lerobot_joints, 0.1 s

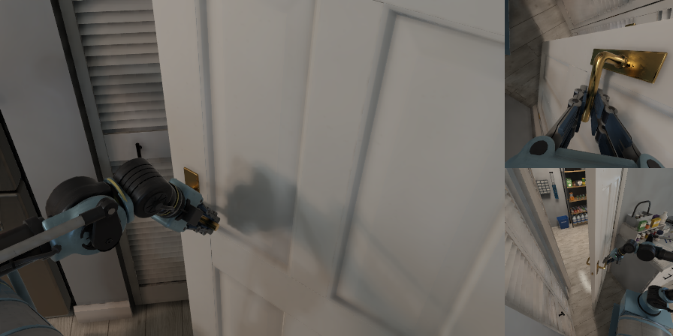R joints -79 -26 95 8 56 76, 316 458 1018, -2 58 -82, 0 82 58, 15. Camera 822 -53 1789, -45 61 -66, 80 61 1
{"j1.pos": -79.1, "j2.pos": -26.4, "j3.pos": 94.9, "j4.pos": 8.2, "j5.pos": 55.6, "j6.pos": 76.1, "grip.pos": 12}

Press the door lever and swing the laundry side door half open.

{"j1.pos": -79.2, "j2.pos": -26.6, "j3.pos": 94.8, "j4.pos": 8.1, "j5.pos": 55.3, "j6.pos": 77.3, "grip.pos": 38}
